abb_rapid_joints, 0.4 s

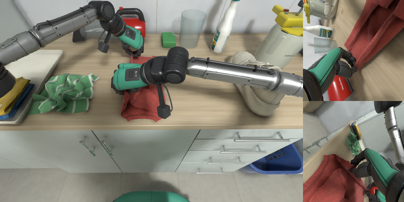R joints 78 36 -84 114 62 -38 -17, 451 88 931, 43 20 -88, -6 98 20, 0, tips 15 40 124, 23 53 125, 6 54 124, -10 43 56, -22 42 51. L joints 87 25 -81 61 90 -56 -69, 677 85 919, 46 19 -87, 0 98 21, 0, tips 16 -41 122, 23 -56 124, 6 -55 124, -10 -43 56, -22 -42 51. Torso joints 251. Base. Head 0 46. Camera 130 0 1295, 61 0 -80, 0 -100 0
T_ROB_R: MoveAbsJ [77.8,35.6,-84.2,113.6,61.6,-37.9,-17.4], vmax, fine, tool0;
T_ROB_R: g_MoveTo 0.0;
T_ROB_R: Set_thumb [14.6,39.7,123.6];
T_ROB_R: Set_index [22.9,52.6,125.4];
T_ROB_R: Set_middle [6.1,53.6,124.1];
T_ROB_R: Set_ring [-10.1,43.4,55.8];
T_ROB_R: Set_little [-21.9,41.8,51.1];
T_ROB_L: MoveAbsJ [86.7,24.8,-81.3,61.2,89.8,-56.0,-69.3], vmax, fine, tool0;
T_ROB_L: g_MoveTo 0.1;
T_ROB_L: Set_thumb [15.8,-40.6,122.2];
T_ROB_L: Set_index [23.2,-56.2,124.1];
T_ROB_L: Set_middle [5.8,-55.3,123.8];
T_ROB_L: Set_ring [-9.8,-43.1,56.0];
T_ROB_L: Set_little [-21.7,-41.6,50.8];
Set_torso [250.7];
Set_base [0.0,0.0,0.0];
Set_head [0.1,45.9];

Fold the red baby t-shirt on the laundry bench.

T_ROB_R: MoveAbsJ [77.1,39.6,-84.4,113.3,72.3,-33.2,-27.6], vmax, fine, tool0;
T_ROB_R: Set_thumb [17.6,57.9,116.0];
T_ROB_R: Set_index [20.9,42.2,121.2];
T_ROB_R: Set_middle [5.3,46.3,120.4];
T_ROB_R: Set_ring [-10.2,43.7,55.6];
T_ROB_R: Set_little [-21.5,41.8,51.2];
T_ROB_L: MoveAbsJ [88.3,21.9,-84.2,60.4,85.1,-57.0,-65.5], vmax, fine, tool0;
T_ROB_L: g_MoveTo 0.5;
T_ROB_L: Set_thumb [15.7,-43.3,121.3];
T_ROB_L: Set_index [22.9,-55.5,124.4];
T_ROB_L: Set_middle [5.7,-54.0,123.5];
T_ROB_L: Set_ring [-10.0,-42.6,55.7];
T_ROB_L: Set_little [-21.2,-41.3,51.0];
Set_base [0.2,0.0,0.0];
